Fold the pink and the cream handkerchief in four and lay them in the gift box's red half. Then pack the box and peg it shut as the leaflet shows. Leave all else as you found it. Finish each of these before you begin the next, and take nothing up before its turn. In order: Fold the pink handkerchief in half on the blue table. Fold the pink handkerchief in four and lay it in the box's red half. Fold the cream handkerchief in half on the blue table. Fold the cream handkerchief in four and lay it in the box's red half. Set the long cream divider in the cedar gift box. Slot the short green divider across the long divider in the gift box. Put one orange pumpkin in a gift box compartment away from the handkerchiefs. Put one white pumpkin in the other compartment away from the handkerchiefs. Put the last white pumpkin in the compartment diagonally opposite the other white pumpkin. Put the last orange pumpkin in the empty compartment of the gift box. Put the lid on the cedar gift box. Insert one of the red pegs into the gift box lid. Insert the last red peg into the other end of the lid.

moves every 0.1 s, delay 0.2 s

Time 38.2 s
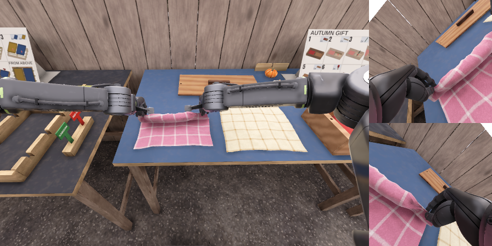C546 R520602360500599513498487599000t513537602i517548605m503547604r490544602l477546592e586537300 L461600353499599514502514401000t512456600i521453605m503452605r489457602l477456592e400532288 E500546

R500517485 L500521480502500500500
R500516486502500500500 L500520481
R500514488 L500518483501499500500
R500513490 L500515486501499500500
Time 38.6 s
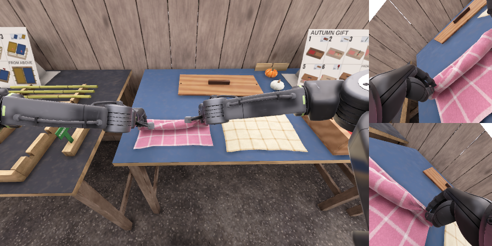C546 R520609355500599516497484599000t513537602i517548605m503547604r490544602l477546592e587540300 L461608346500599516503516401000t512456600i521453605m503452605r489457602l477456592e398536288 E500546

R500509493501499500500 L500511490
R500506495 L500507493
R500503496 L500504496
hold
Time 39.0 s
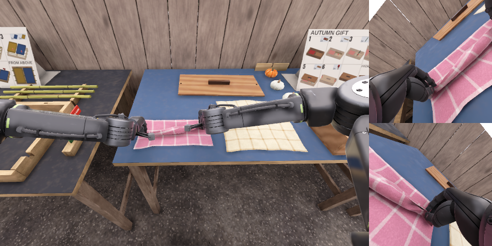C546 R520612353499599517497483599000t513537602i517548605m503547604r490544602l477546592e587543300 L461611343499599517503517401000t512456600i521453605m503452605r489457602l477456592e397540288 E500546

hold
hold
R501499499499500500500 L501499498499500500500i496517492
R501499498497500500500t501501500i500497499m500501500r500502500l500502500 L501499497497500500500t503487493i496513494m501507497r500499500l500498500
R500499497495500500500t500493502i501502500m500504501r500507500l500505500 L500499496496500500500t502503501i498503498m500501499r500494500l499494500
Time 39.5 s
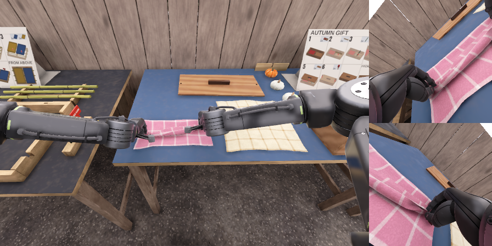C546 R520612352500599516497484599000t513537602i517548605m503547604r490544602l477546592e587543300 L461612343499599516504516401000t512456600i520453605m503452605r489457602l477456592e397540288 E500546

R500499497495500500500t500490502i501504500m500505501r500507500 L500499496495500500500t501514505i500499500m500499501r500493500l500494500
R500499497495500500500t500486502i500508501m500508501r500510500l500507500 L500499497495500500500t501521505i499493500m500494500r500490500l500492500
R500499497495500500500t500493501i500504501m500503501r500504500 L501499497494500500500t502520505i499497500m501498500r500496500l501496500
R500499497494500500500t500492500i500506500m500506500r500507500l500507500e497495501 L501499497494500500500t501515502i500493500m500493500r500493500l500494500
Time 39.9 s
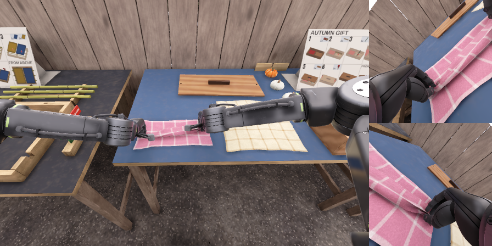C546 R520612352500599511497489599011t513528604i518552605m503552605r490552602l477552592e587542300 L461612341500599511504511401003t512466603i518450605m503450606r489450602l477450592e397539288 E500546

R500499497494500500500t500497500i500502500m500502500r500502500 L500498496495500499500t500503500i500499500m500499500r500498500l500497500
R501498497495500500500t500494500i500505500m500505500r500506500l500507500 L500498496495500499500t500504500i500494500m500494500r500493500l500493500
R501498497495500500500t500498500i500502500m500502500r500502500l500504500 L500499496495500500500t500500499i500498500m500498500r500498500l500497500
R501498497495500500500t500495500i500505500m500505500r500505500l500505500 L501499497494500500500t500505500i500494500m500494500r500494500l500493500
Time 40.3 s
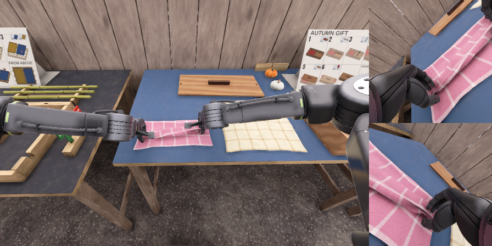C546 R519613351500600504497496600023t513521604i518557605m503557605r490557602l477559592e587541300 L461612340500600504504504400020t513477605i518445605m503445605r489445602l477444592e398538287 E500546

R500498497495500500500t500498500i500502500m500502500r500502500l500502500 L501499497495500500500t500501500i500499500m500499500r500499500l500498500e504493502
R500498497495500500500t500495500i500505500m500505500r500505500l500505500 L500498497495500500500t500506500i500494500m500494500r500494500l500493500e503494501
R500498497496500500500t500498500i500502500m500502500r500502500l500502500 L500498496496500500500t500502500i500498500m500498500r500498500l500498500e501495500
R500499496t500495500i500505500m500505500r500505500l500505500 L500498496t500507500i500493500m500493500r500493500l500494500
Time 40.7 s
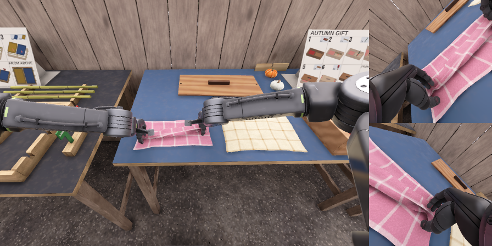C546 R520612350500600498497502600031t513518604i518561605m503561605r490562602l476564592e587540300 L461612339500600498503498400027t513481605i518441605m503441605r489440602l477438592e398536288 E500546

R501499496t500498500i500502500m500502500r500502500l500502500 L500499496t500502500i500499500m500499500r500499500l500499500
R501500496t500495500i500505500m500505500r500505500l500505500 L500499496t500507500i500494500m500494500r500494500l500494500
R501500496t500498500i500502500m500502500r500502500l501502500 L500499496t500502500i500499500m500499500r500499500l500499500
R500500496t500494500i500505500m500505500r500505500l501504500 L501499496t500506500i500493500m500493500r500493500l501495500
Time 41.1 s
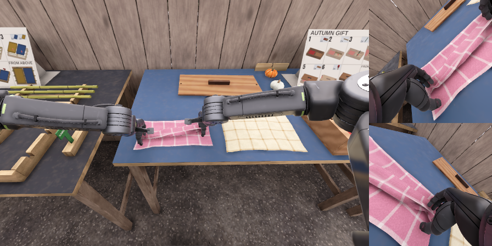C546 R520612349500600496497504600039t512514604i518565605m503565605r489566602l476568592e587540300 L461612338500600495504495400037t512486605i518436605m503436606r489436602l477434592e398535287 E500546

R500499496l500503500 L501499496i500495500r500495500l500496499
Lt500504500
hold
L500500498l500499500
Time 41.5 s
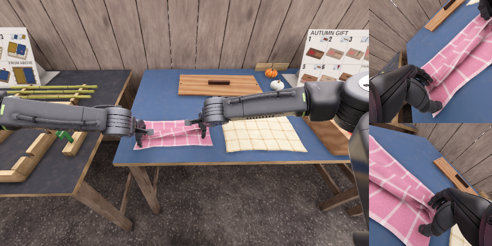C546 R520612348500600496497504600049t512508604i518570605m503570605r489571602l477573592e587540300 L461611337500600495504495400049t512491605i518430605m503430606r489429602l477428592e398535287 E500546

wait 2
R501501499 L500500499
R501502498 L500501499
R501503496 L501502498
R500502494 L501503496
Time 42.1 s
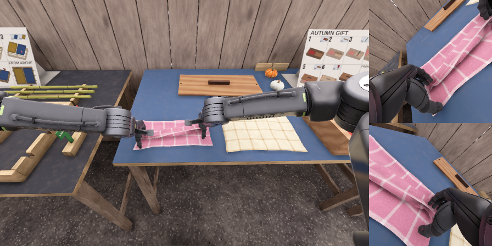C546 R520612348500600496497504600050t512508604i518570605m503570605r489571602l476573592e587540300 L461612337500600495504495400050t512492605i518429605m503429605r489429602l477427592e398536287 E500546

R500501492 L501502494
R501500491 L500501493
R501500490 L500500492
R501500489e501497499 L501499492
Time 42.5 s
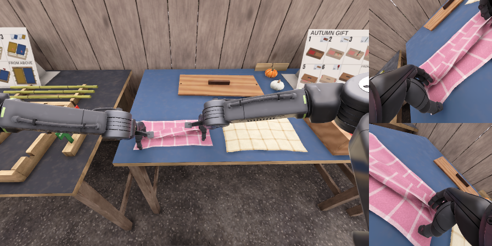C546 R520613345500600496497504600050t512508604i518570605m503570605r489571602l476573592e588540300 L461613335500600495504495400050t512492605i518429605m503429605r489429602l477427592e398536287 E500546

R501500489 L501499491
R501499490 L501499492
R501499490 L500499492
R501499490 L501499492
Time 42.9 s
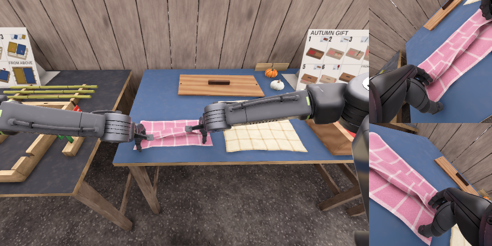C546 R520613342500600496497504600050t512508604i518570605m503570605r489571602l476573592e589539299 L461613333500600496504496400050t512492605i518429605m503429605r489429602l477427592e397536286 E500546

R501499490 L501500492
R501499491 L501500493
R500500492 L500500494
R500500494 L500499495
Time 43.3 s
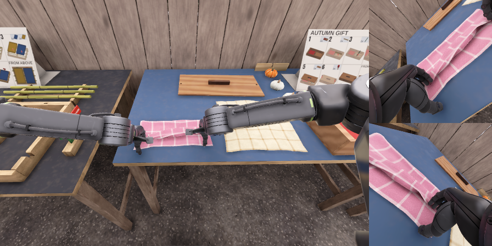C546 R520613339500600496497504600050t512508604i518570605m503570605r489571602l476573592e590539299 L461613330500600496504495400050t512492605i518429605m503429605r489429602l477427592e396537286 E500546

hold
hold
hold
R500498499t500502500i500498500m500498500r500498500l500498500 L500498499t500498500i500502500m500502500r500502500l500502500
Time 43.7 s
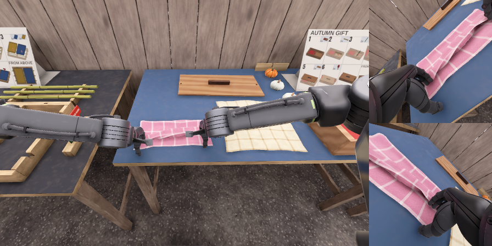C546 R520613338500600496497504600050t512508604i518570605m503570605r489571602l476573592e590539299 L461613329500600495504495400050t512492605i518429605m503429605r489429602l477427592e396537286 E500546

R500496499t501506500i500497500m500499500r500494500l500493500 L500497499t501493500i500503500r500506500l500506500
R500494500t500503500i500498500m500498500r500498500l500500499 L500495500t500498500i500502500m500502500r500502500l500502500
R500492501t500503500i500499500r500495500l500496499 L501492500501500500500t500496500i500502500m500502500r500505500l500504500
R500490503501500500500t500507500i500496500m500497500r500496500l500496500 L501490502t501486498i500509499m500506499r500505500l500504500e502493500
R500488505t500504500i500495500m500495500r500495500 L500489503502499500500t500496500i500505500m500505500
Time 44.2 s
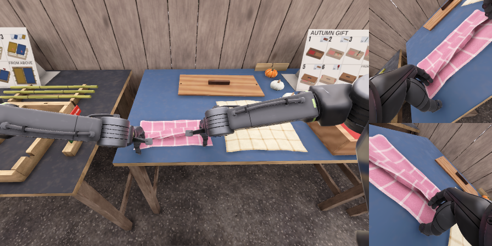C546 R520611338500600496497504600044t513512604i518568605m503569605r489567602l476569592e590539298 L461611330500600496504496400044t513488605i518432605m503431606r489433602l477431592e396536285 E500546

R500489508502501500500t500504500i500495500m500495500 L500489506t500498500i500504500m500505500
R500491511t500503500i500495500m500495500r500496500l500497500 L499491509502499500500t500495499i500503500m500502500r500503500l500503500
R500493513502501500500t500501500i500498500m500498500 L499493511t501482496i500509499m500505499
R500495514t500504500i500498500r500496500l500496500 L499494512502499501500t500497500i500504500m500505500r500504500l500505500
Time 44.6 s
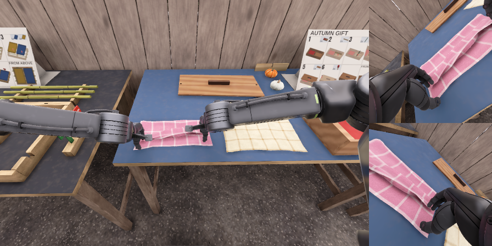C546 R520608341500600497497503600033t513517604i518562605m503563605r489562602l476564592e590537298 L461608332500600497505497400032t513481604i518438605m503437605r489438602l477436592e396534285 E500546

R500496515502500500500t500501500i500498500m500498500l501498500 L499496513i500502500
R499498515502500500500t500504500i500495500m500495500r500496500l501495500e493498503 L499498513502498500500t500500501i500502500m500501500r500505500l500505500
R499499515t500504500 L499500513t501485496i500509498m500503499
R499500515502500500500i500495500m500495500r500496500l500495500 L499500513502499500500t500498500i500504500m500505500r500505500l500504500
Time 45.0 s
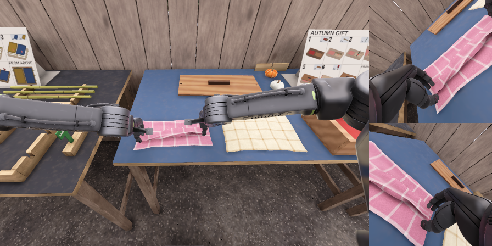C546 R520607346500600499498501600028t513519604i518559605m503560605r490558602l477560592e588537299 L461607337500600499506499400021t513476604i518443605m503442605r489442602l476441592e397534286 E500546

R499501514502500500500t500504500i500496500m500495500 L499501513t499503501
R500503514502501500500t500504500i500496500m500495500r500497500l500497500 L499503513502499500500t499507502i500499501m500504500r500503500l501503500
R500504514502501500500 L500505512502499500500t500498500i500501500m500500499e506501506
R500506513m500499499 L499507510502499500500t502485495i500507498m500502499
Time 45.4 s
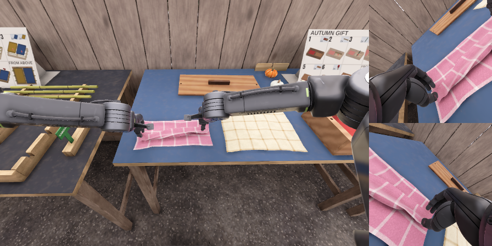C546 R519607352500600501498499600017t513524604i518554605m503554605r490554602l477555592e586537300 L460607342500600501507501400014t513473604i518447605m503446605r489447602l477445592e398535287 E500546

R500508511502500500500t500507498i500495499m500498499 L499508508502499501500t500498500i500501500m500501500
R500510508t499500500i500499500m500499500 L500510506t501492497i500505499m500504500
R500510505t500504499i500498499m500499500 L500510503t499507503i500497501m500499501
R500509502t500498501i500502501m500500501 L500509502t499507502i500497501m500500501
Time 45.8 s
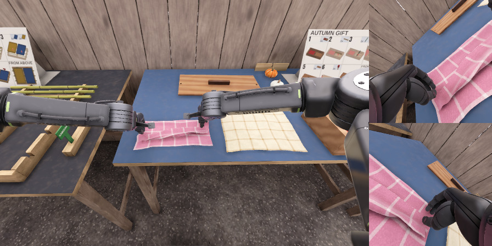C546 R519610356500600502498498600010t513528604i518550605m503552605r490553602l477554592e585540301 L460611345499600503508503400002t514465602i518452604m503449604r489448602l477446592e400536289 E500546

R500507501 L500506500
R500504499 L501504499
R500502499
hold
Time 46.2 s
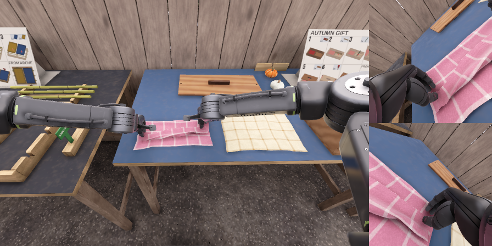C546 R519613357500600503498497600012t513527604i518552606m503552606r490553602l477554592e584541302 L460613346499600503508503400012t512472604i518448605m503448605r489448602l477446592e400537290 E500546

Lt500501500
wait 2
R501500499
L500500500
R501501499 L500501500
R500501499
R500501499 L500501499
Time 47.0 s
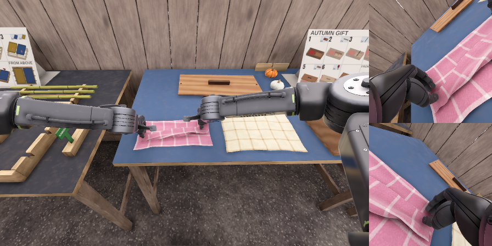C546 R519613357500600503498497600012t513527604i518552606m503552606r490553602l477554592e584542302 L460613346499600503508503400013t512473604i518448605m503448605r489448602l477446592e401538290 E500546

R500501499 L500501499
R500501499 L500501499
R500501499 L500501499
R500501499 L500501499
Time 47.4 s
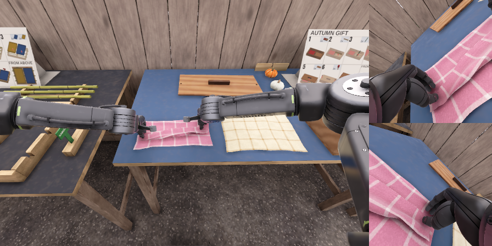C546 R519614357500600503498497600012t513527604i518552606m503552606r490553602l477554592e584542302 L460614346499600503508503400013t512473604i518448605m503448605r489448602l477446592e401538290 E500546

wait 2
Rt500497500i500502499m500502499r500502500l500502500 L500501499t500504501i500497500m500497500r500497500l500497500
R501501498 L500501498
R501501497t500494501i500504500m500504500r500504500l500504500 L500501497t500507501i500496500m500496500r500496500l500496500
R501501496t500493501 L501501496t500508501
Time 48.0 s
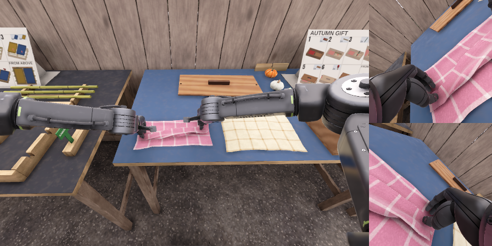C546 R519614357500600503498497600013t513527604i518552605m503552605r490553602l477555592e584542302 L460614346499600503508503400014t512473604i518447605m503447605r489447602l477445592e401538290 E500546

R500501495t500490501i500505501m500505501r500504500l500505500 L501501495t501510501i500496500m500496500r500496500l500496500
R500501495t500489500i500503500l500503500 Lt501510501
R500501495t500488500i500504500m500504500r500504500l500504500 L500501496t501511500i500496500m500496500r500496500l500496500
R501501495t500489501i500503500m500503500l500503500 L500501496t500510500
